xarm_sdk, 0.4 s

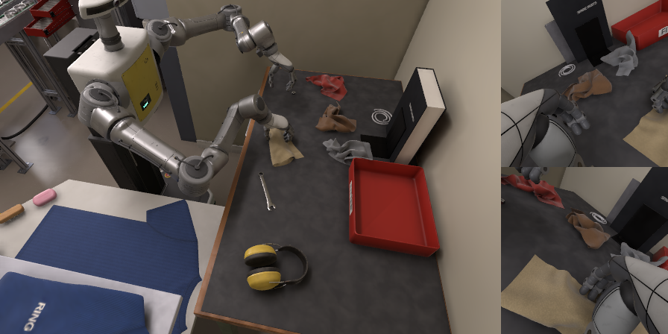R 647 36 937, -3 8 -100, 94 33 0, 58, tips 12 13 134, 25 88 135, 7 87 135, -11 89 131. L 625 226 1052, -7 -15 -99, -99 -9 9, 54, tips 13 -16 134, 25 -86 135, 7 -86 135, -11 -86 132. Base. Camera 727 -835 1820, -14 61 -78, 98 21 -1
right.set_servo_cartesian([647.2, 36.2, 937.2, 180.0, -4.9, 109.5])
right.set_gripper_position(478)
right.move_thumb(12.5, 13.3, 133.8)
right.move_index(25.0, 88.1, 135.4)
right.move_middle(6.8, 87.4, 134.6)
right.move_ring(-11.2, 88.8, 131.2)
left.set_servo_cartesian([624.9, 225.7, 1052.4, 175.0, -8.2, -84.0])
left.set_gripper_position(442)
left.move_thumb(12.9, -15.8, 133.8)
left.move_index(24.9, -85.9, 135.3)
left.move_middle(7.0, -86.0, 135.1)
left.move_ring(-11.3, -86.4, 131.7)
base.move(0.0, 0.0, 0.0)

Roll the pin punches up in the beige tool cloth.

right.set_servo_cartesian([647.1, 35.6, 936.7, 180.4, -5.0, 109.5])
right.set_gripper_position(480)
right.move_thumb(12.4, 13.3, 133.9)
right.move_index(25.3, 88.6, 135.4)
right.move_middle(5.7, 89.1, 136.3)
right.move_ring(-11.2, 89.0, 131.2)
left.set_servo_cartesian([625.6, 225.7, 1051.9, 175.0, -8.1, -84.0])
left.set_gripper_position(446)
left.move_thumb(12.6, -15.9, 134.1)
left.move_index(24.9, -85.3, 135.3)
left.move_middle(6.9, -85.4, 135.0)
left.move_ring(-11.3, -85.9, 131.7)
base.move(-0.2, 0.0, 0.0)
